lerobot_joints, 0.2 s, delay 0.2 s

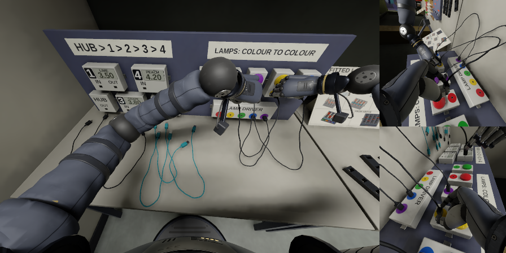R joints 83 80 -75 99 116 -46 -92, 585 -369 1023, 74 -6 -67, 7 100 0, 13, tips 15 28 124, 15 67 125, 7 44 67, -10 41 62, -22 40 56. L joints 73 -1 -58 106 39 -82 -22, 492 -169 1069, 74 -6 -67, 7 100 0, 4, tips 16 -32 124, 17 -58 126, 7 -45 63, -10 -43 56, -22 -42 51. Torso joints 621. Base. Head 0 48. Camera 129 0 1331, 67 0 -74, 0 -100 0
{"right_j1.pos": 83.4, "right_j2.pos": 79.8, "right_j3.pos": -74.9, "right_j4.pos": 99.4, "right_j5.pos": 116.0, "right_j6.pos": -46.2, "right_j7.pos": -92.1, "right_grip.pos": 13, "right_thumb_x.pos": 15.3, "right_thumb_y.pos": 27.5, "right_thumb_z.pos": 124.0, "right_index_x.pos": 14.9, "right_index_y.pos": 66.5, "right_index_z.pos": 125.0, "right_middle_x.pos": 6.9, "right_middle_y.pos": 44.4, "right_middle_z.pos": 67.2, "right_ring_x.pos": -10.2, "right_ring_y.pos": 41.0, "right_ring_z.pos": 61.6, "right_little_x.pos": -21.6, "right_little_y.pos": 39.7, "right_little_z.pos": 55.8, "left_j1.pos": 72.7, "left_j2.pos": -1.4, "left_j3.pos": -57.7, "left_j4.pos": 106.2, "left_j5.pos": 39.5, "left_j6.pos": -82.1, "left_j7.pos": -22.4, "left_grip.pos": 4, "left_thumb_x.pos": 16.4, "left_thumb_y.pos": -32.4, "left_thumb_z.pos": 124.0, "left_index_x.pos": 17.0, "left_index_y.pos": -58.2, "left_index_z.pos": 125.8, "left_middle_x.pos": 6.6, "left_middle_y.pos": -44.6, "left_middle_z.pos": 63.1, "left_ring_x.pos": -10.1, "left_ring_y.pos": -43.2, "left_ring_z.pos": 55.8, "left_little_x.pos": -21.8, "left_little_y.pos": -41.8, "left_little_z.pos": 51.3, "t1.pos": 621.5, "forward.pos": 0.0, "left.pos": 0.0, "turn_left.pos": 0.0, "pan.pos": 0.0, "tilt.pos": 48.0}

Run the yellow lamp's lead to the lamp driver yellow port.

{"right_j1.pos": 84.5, "right_j2.pos": 82.8, "right_j3.pos": -73.6, "right_j4.pos": 102.1, "right_j5.pos": 116.6, "right_j6.pos": -48.1, "right_j7.pos": -91.0, "right_grip.pos": 18, "right_thumb_x.pos": 15.3, "right_thumb_y.pos": 24.0, "right_thumb_z.pos": 123.9, "right_index_x.pos": 14.8, "right_index_y.pos": 69.5, "right_index_z.pos": 125.1, "right_middle_x.pos": 5.9, "right_middle_y.pos": 42.5, "right_middle_z.pos": 72.5, "right_ring_x.pos": -10.2, "right_ring_y.pos": 40.7, "right_ring_z.pos": 65.1, "right_little_x.pos": -21.4, "right_little_y.pos": 39.4, "right_little_z.pos": 59.0, "left_j1.pos": 71.7, "left_j2.pos": -1.3, "left_j3.pos": -60.3, "left_j4.pos": 103.2, "left_j5.pos": 38.1, "left_j6.pos": -77.8, "left_j7.pos": -23.0, "left_grip.pos": 0, "left_thumb_x.pos": 17.4, "left_thumb_y.pos": -48.3, "left_thumb_z.pos": 119.0, "left_index_x.pos": 18.9, "left_index_y.pos": -41.5, "left_index_z.pos": 119.5, "left_middle_x.pos": 6.6, "left_middle_y.pos": -44.1, "left_middle_z.pos": 63.3, "left_ring_x.pos": -10.4, "left_ring_y.pos": -42.7, "left_ring_z.pos": 55.9, "left_little_x.pos": -21.2, "left_little_y.pos": -41.0, "left_little_z.pos": 51.5, "t1.pos": 621.2, "forward.pos": -0.1, "left.pos": 0.0, "turn_left.pos": 0.0, "pan.pos": 0.0, "tilt.pos": 48.0}
